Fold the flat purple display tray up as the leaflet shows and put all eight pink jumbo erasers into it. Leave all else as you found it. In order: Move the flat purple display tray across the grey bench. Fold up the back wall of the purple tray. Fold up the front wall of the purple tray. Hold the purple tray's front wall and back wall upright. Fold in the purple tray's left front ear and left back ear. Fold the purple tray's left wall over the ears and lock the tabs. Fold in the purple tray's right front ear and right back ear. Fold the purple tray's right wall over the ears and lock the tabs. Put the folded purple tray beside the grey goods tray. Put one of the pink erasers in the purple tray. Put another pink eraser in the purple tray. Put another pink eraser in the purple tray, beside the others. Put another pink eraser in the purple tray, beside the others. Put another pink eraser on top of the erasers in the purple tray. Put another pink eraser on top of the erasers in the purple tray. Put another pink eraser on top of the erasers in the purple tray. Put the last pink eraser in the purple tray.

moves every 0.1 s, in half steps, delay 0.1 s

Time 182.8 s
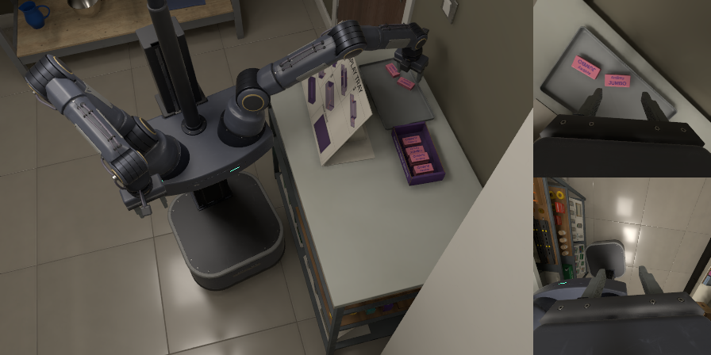C559 R402817417500600500409500458060e350735471 L611866575513598515577500436070e545774529

L498520500
L498508500
hold
hold
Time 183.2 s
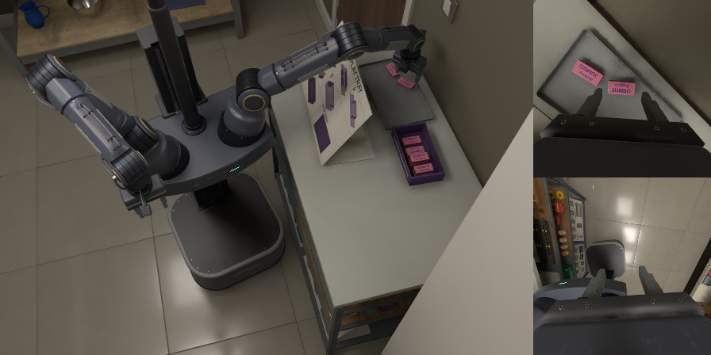C559 R402817416500600500409500458060e350735471 L611870576513598516577500437070e546775529

L496514499
L496530497502500498500
L498538498
L498536500
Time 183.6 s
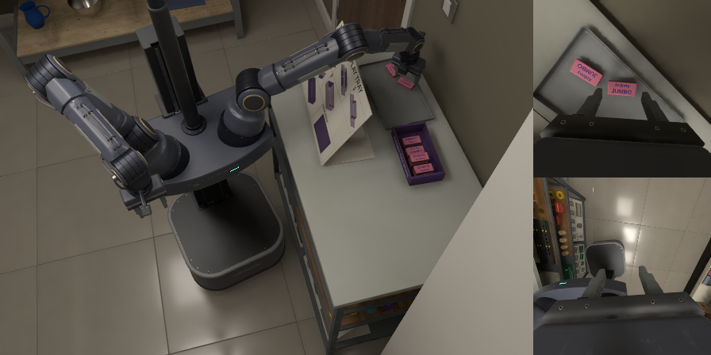C559 R402817416500600500409500458060e350735471 L611875575513598516577500437070e547778529

L498532502
L496526499
L498514500
hold
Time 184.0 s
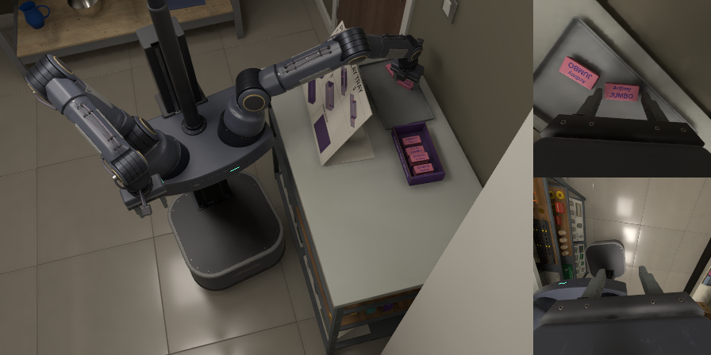C559 R402817416500600500409500458060e350735471 L611881575514598517577500437070e548781529

L498502500
L498500500500500500479
hold
hold
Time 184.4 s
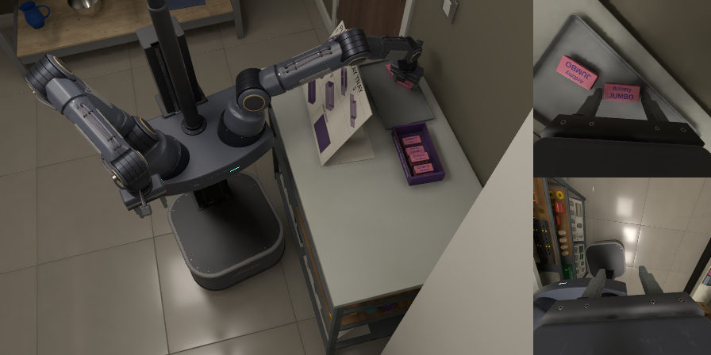C559 R402817416500600500409500458060e350735471 L611882575513598517577500437070e549781529

hold
hold
hold
hold
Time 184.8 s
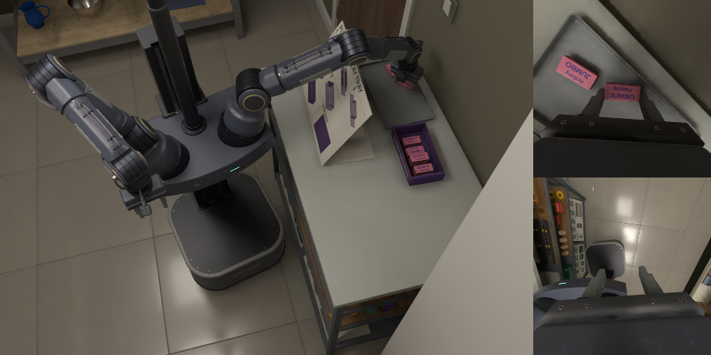C559 R402817416500600500409500458060e350735471 L611882575513598517577500437060e549781529

hold
L498470502
L496440499498500500500
L497416483498496500500
L497414463500488500500
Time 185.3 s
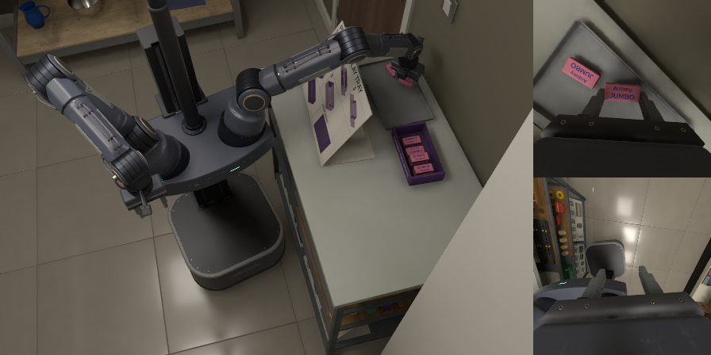C559 R402817416500600500409500458060e350735471 L611874575514598516577500437060e546775528

L496440432500478500500
L495472404500470502500
L495492389500466502500
L495498391500464500500
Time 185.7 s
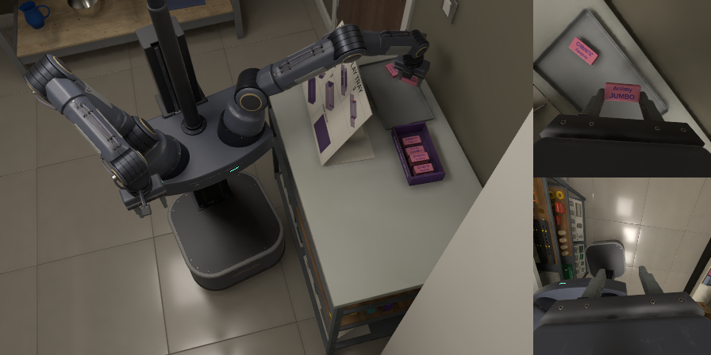C559 R402817416500600500409500458060e350735471 L610864559510598518587500451060e543769516

L494498387500464500500
L494498389500464500500
L494496389500464500500
L494498387498464500500
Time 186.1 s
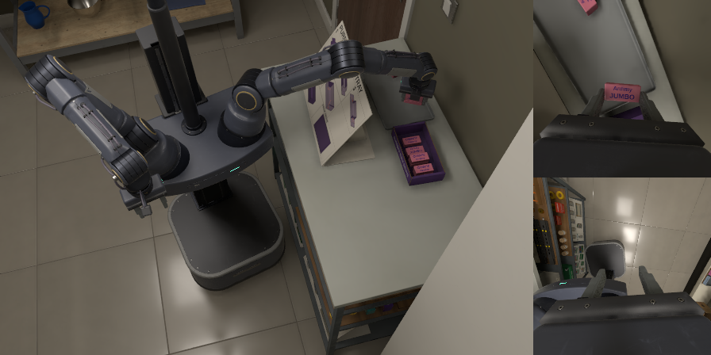C559 R402817416500600500409500458060e350735471 L610864535505598520597500476060e541770501

L494498389498464500500
L495498389500464500500
L493504391500466500500
L494514399500468500500
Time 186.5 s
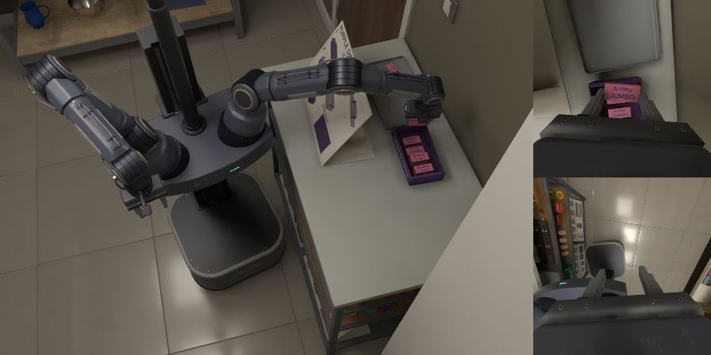C559 R402817416500600500409500458060e350735471 L609864511499598521600500502060e539774488

L496538434500478500500
L497560471498490500500
L499558494
L498542500500500500510
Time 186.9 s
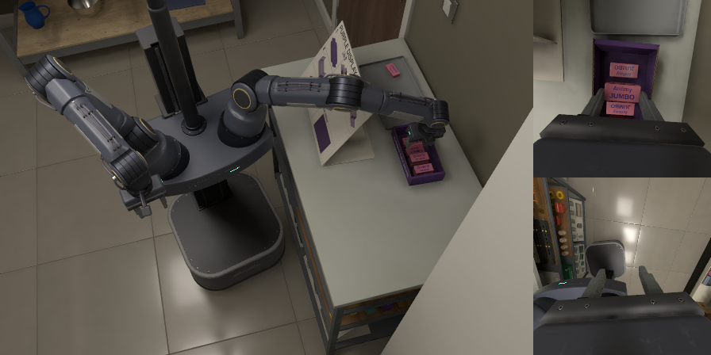C559 R402817416500600500409500458060e350735471 L608874499496598520599500515060e540782484

L498520502500500498500
hold
hold
hold
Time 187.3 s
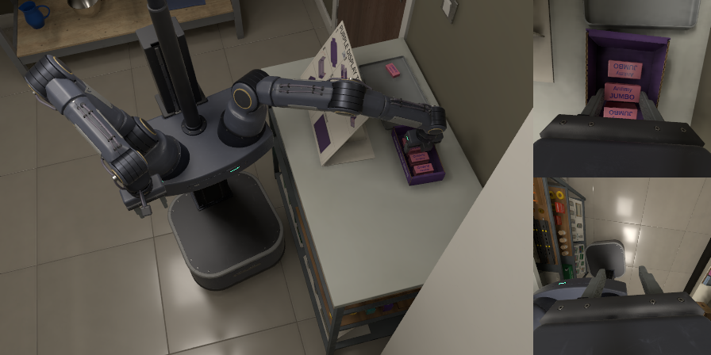C559 R402817416500600500409500458060e350735471 L608878499497598520599500515066e541783483

hold
hold
hold
L498472502
L497446506500502500503
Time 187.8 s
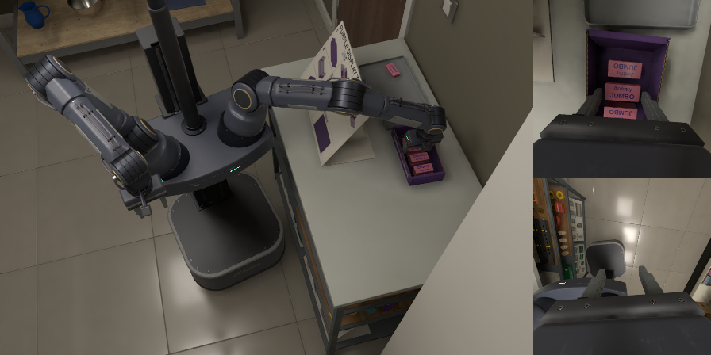C559 R402817416500600500409500458060e350735471 L608876499497598520599500515070e540782483

L497438530498512502500
L493448560497524504500e493460529
L493466582495530503500
L494484590495534503500
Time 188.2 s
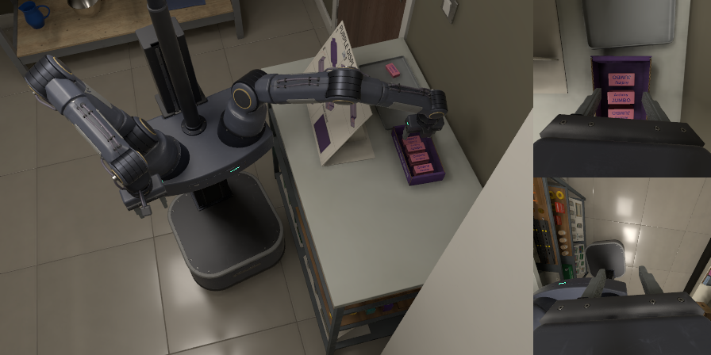C559 R402817416500600500409500458060e350735471 L608865510498598518600501500073e539773490

L494496592495536503500
L492496592495538503500
L492496592493538503500
L491494594493538503500
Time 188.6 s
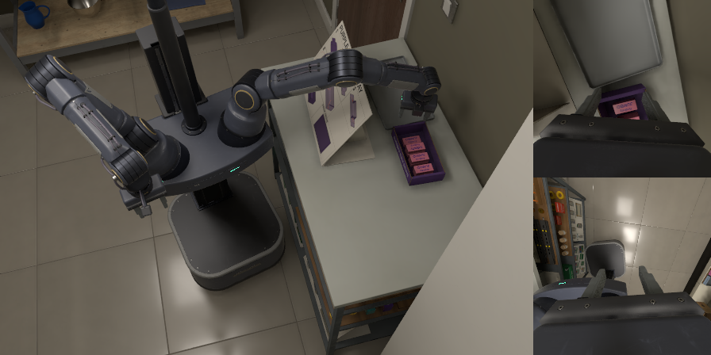C559 R402817416500600500409500458060e350735471 L607865529501599514596503473073e540769502

L491496594495536503500
L492496592496536501500
L492496592494536501500
L491494594495538503500
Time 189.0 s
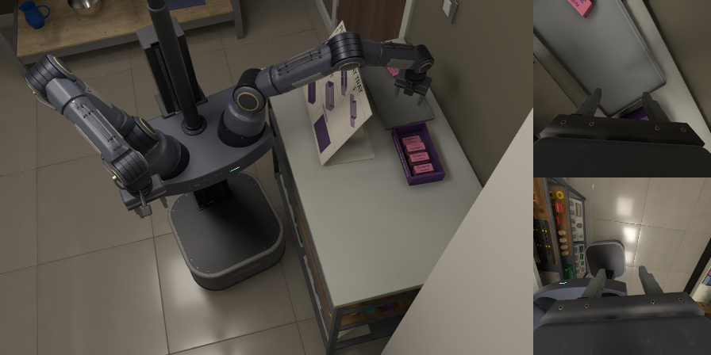C559 R402817416500600500409500458060e350735471 L605865549502599510585503448073e542767516

L491494594495538503500
L490496592495538503500
L491496594493536503500
L492496592493536503500
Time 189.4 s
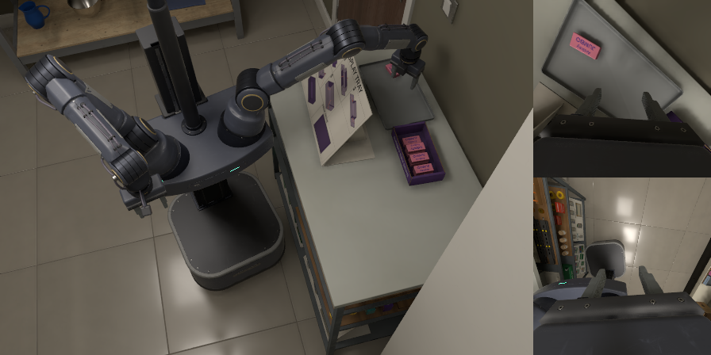C559 R402817416500600500409500458060e350735471 L604864568502600505568503427073e543770529

L489496596495538503500
L490498590495538503500
L491506586495534503500
L490520576496530501500
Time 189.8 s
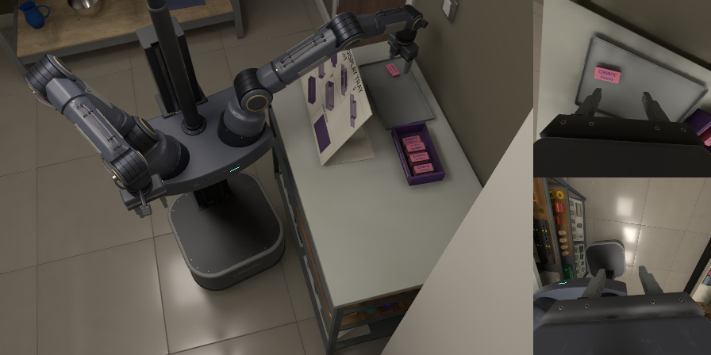C559 R402817417500600500409500458060e350735471 L602864588500600501546501411073e544778543

L494530546498518500500
L498530514500506500500
L498520500
L498510500
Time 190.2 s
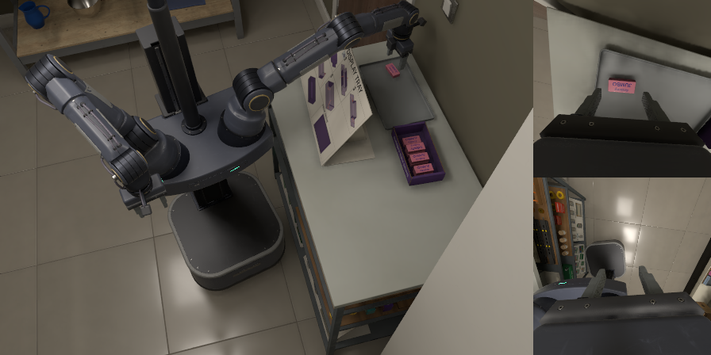C559 R402817416500600500409500458060e350735471 L602870594499600500538500408073e545784548

hold
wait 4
L498498498
hold
hold
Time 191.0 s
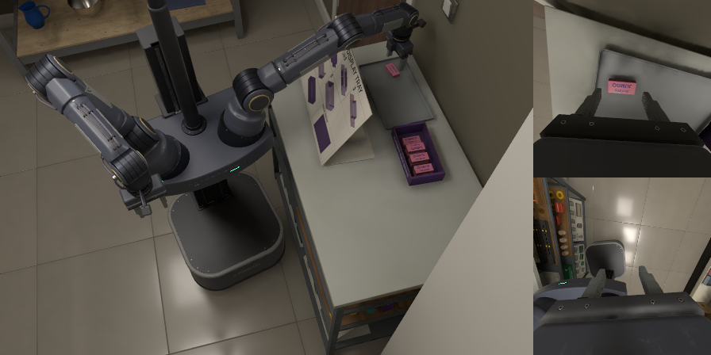C559 R402817417500600500409500458060e350735471 L602871594500600500539500408073e545784548

hold
L498514500
L496530499
L496538499
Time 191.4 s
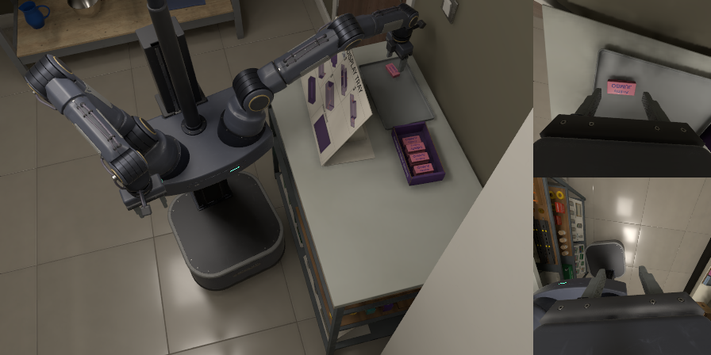C559 R402817417500600500409500458060e350735471 L602874594500600500539500408073e545785548

L498538500
L498530500500502498500
L498524500498502498476
L498514500
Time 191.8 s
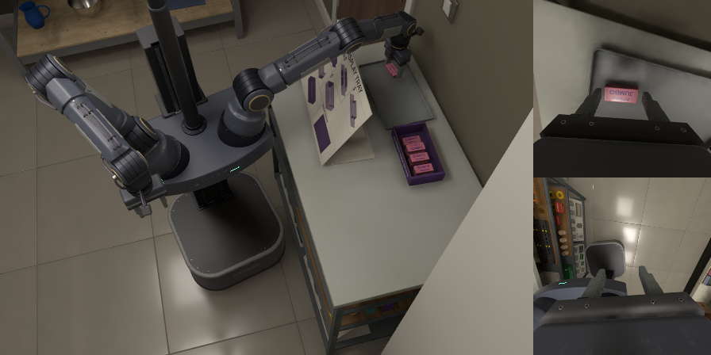C559 R402817417500600500409500458060e350735471 L602881593500600500538500407073e546789549

L498508500500500500500
hold
L498502500
hold
hold
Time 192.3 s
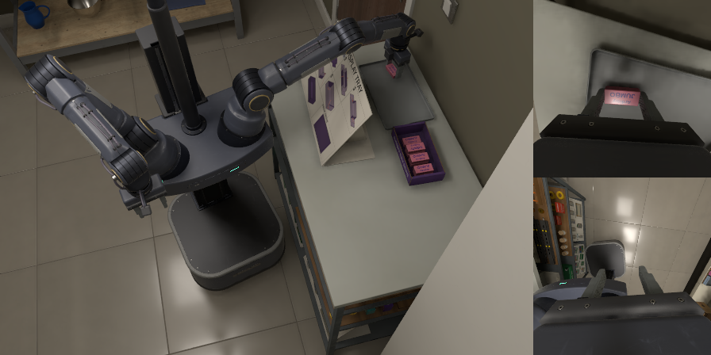C559 R402817417500600500409500458060e350735471 L602882594500600500538500407060e547790549

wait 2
L496476499
L496448497500498500500
L499418486500492500500
L499410469500486500500
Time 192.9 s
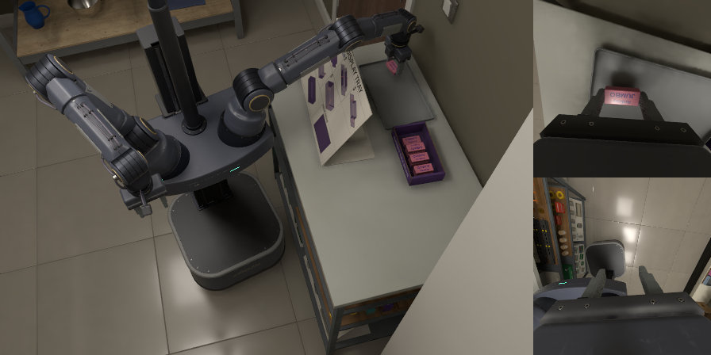C559 R402817417500600500409500458060e350735471 L602873592500600500540500408060e545783547

L501438447500476500500
L503470427500468500500
L503490417500462502500
L503494417500462500500
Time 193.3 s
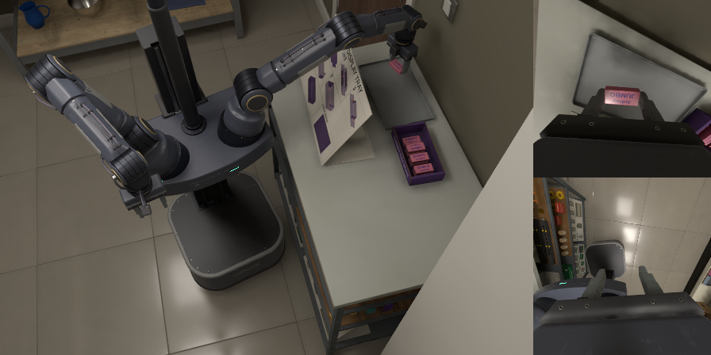C559 R402817417500600500409500458060e350735471 L603864581500600500556500417060e544776541

L503498417500462500500
L503498415498462500500e500484445
L502498419498462500500
L504498419500464500500
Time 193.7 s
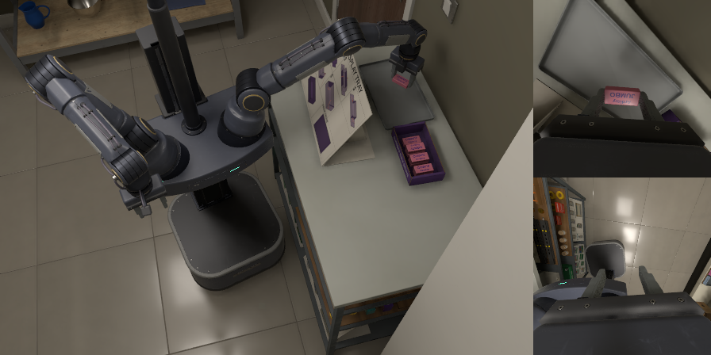C559 R402817416500600500409500458060e350735471 L603864563500600500577500436060e543770529

L503496417500462500500
L503496417500462500500
L502496419500462500500
L502498419500462500500
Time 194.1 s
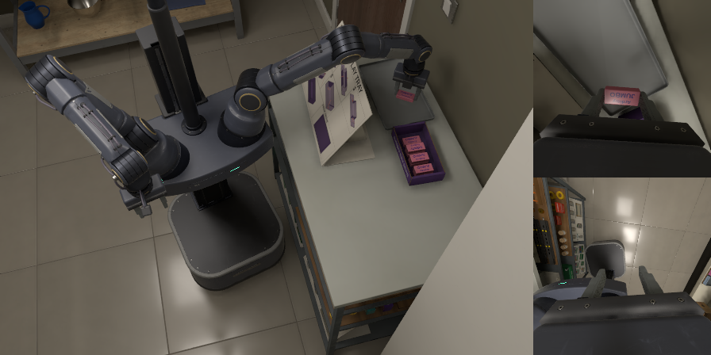C559 R402817416500600500409500458060e350735471 L605864543500600500593500463060e542767516

L502498419498462500500
L502498419498464500500
L502498419500464500500
L503500417500462500500
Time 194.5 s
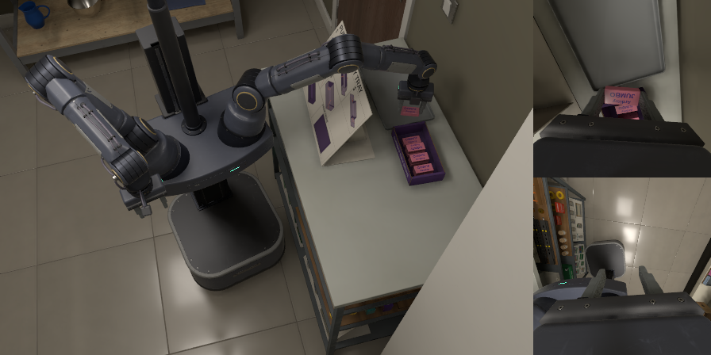C559 R402817416500600500409500458060e350735471 L606864526500600500600500490060e540767507

L504506419500462500500
L503516425500466500500
L501540449500476500500
L498560479
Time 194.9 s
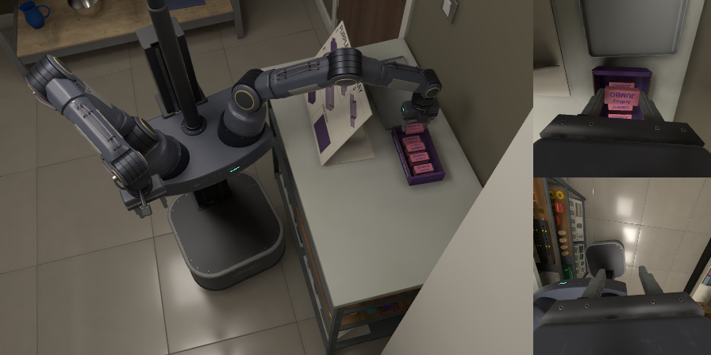C559 R402817416500600500409500458060e350735471 L607867511500600500599500513060e540769499

L498556498498498500500
L498542502498498500510
L498520502
hold
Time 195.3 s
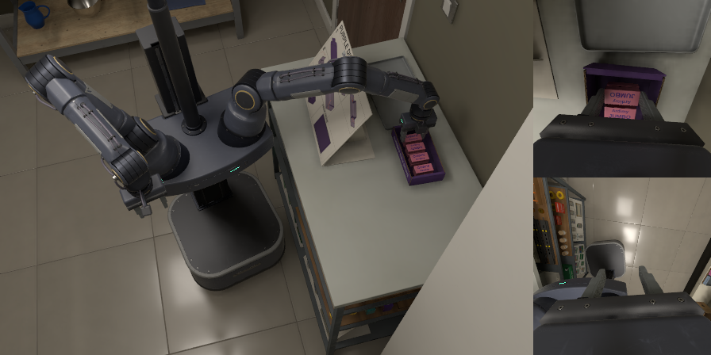C559 R402817416500600500409500458060e350735471 L607878510500600500599500516060e543776497

hold
hold
hold
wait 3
L498472500
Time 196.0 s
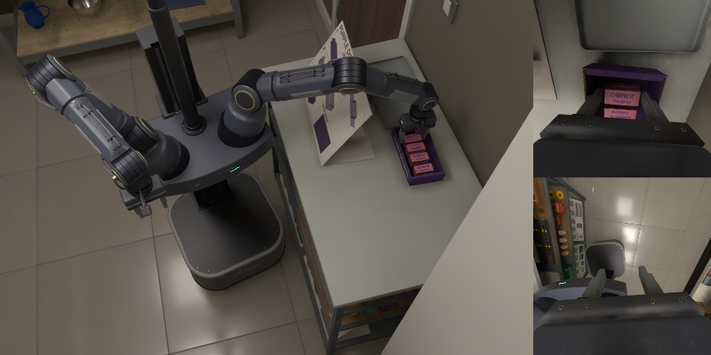C559 R402817416500600500409500458060e350735471 L607878510500600500599500516070e543776497

L496446499500500498509
L484420497
L469408494
L461402493
